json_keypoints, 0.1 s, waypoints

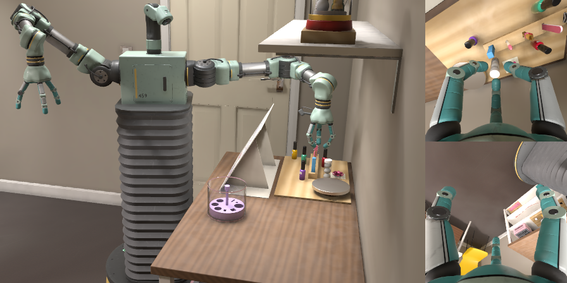R 354 -381 329, 0 0 -100, 0 100 0, 142, tips 0 -82 147, 71 41 147, -71 41 147. L 252 682 153, 0 0 -100, -99 12 0, 33, tips 0 25 146, 21 -13 146, -21 -12 146. Base. Camera 1986 242 730, -95 1 -31, 0 100 1
{"right": {"points": [354.4, -381.3, 448.6, 354.2, -462.2, 328.5, 354.2, -300.1, 328.7], "thumb": [0.0, -81.8, 146.7], "index": [70.7, 40.8, 146.7], "middle": [-70.7, 40.8, 146.7]}, "left": {"points": [251.7, 682.9, 273.2, 225.5, 685.5, 153.1, 278.5, 679.2, 153.2], "thumb": [0.0, 24.6, 146.2], "index": [21.4, -12.7, 146.1], "middle": [-21.3, -12.2, 146.4]}, "base": [0.0, 0.0, 0.000]}

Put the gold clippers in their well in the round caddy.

{"right": {"points": [354.3, -381.4, 448.8, 354.3, -462.2, 328.6, 354.3, -300.1, 328.9]}, "left": {"points": [219.1, 690.7, 273.0, 192.8, 686.4, 153.0, 245.5, 692.9, 153.0], "thumb": [0.0, 23.9, 146.2], "index": [21.5, -12.7, 146.1], "middle": [-20.9, -12.6, 146.3]}, "base": [0.1, 0.0, -0.001]}
